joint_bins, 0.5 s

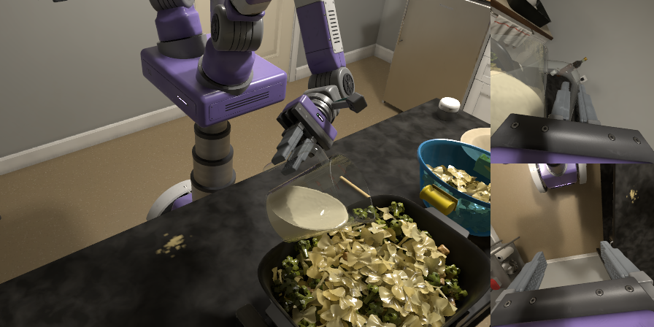R joints -38 37 6 57 -19 99 42, 425 64 475, 0 0 -100, 0 100 0, 94. L joints 71 12 -15 119 117 68 71, 261 654 331, 87 47 -14, 43 -58 69, 14. Torso joints 300. Camera 662 1085 773, -47 -64 -61, -82 58 3

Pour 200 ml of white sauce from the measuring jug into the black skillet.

128 128 128 128 128 128 128 255 142 142 126 104 115 149 199 0 128
